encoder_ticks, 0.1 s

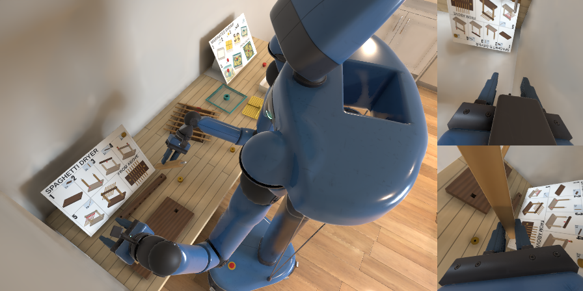R joints -9 -4 115 38 -80 76, 476 -19 200, 35 66 -66, 77 20 61, 23. L joints 51 16 142 58 -109 158, 449 388 463, 84 -23 -49, 28 96 2, 50. Torso joints 815. Base. Camera 125 571 1234, 12 -58 -81, -97 -25 4
1948,2005,3362,2476,1137,2918,23,2629,2230,3667,2705,811,3841,50,815,0,0,2048

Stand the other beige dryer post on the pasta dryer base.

1902,1992,3361,2477,1165,3044,0,2629,2230,3667,2706,811,3841,50,815,0,0,2048
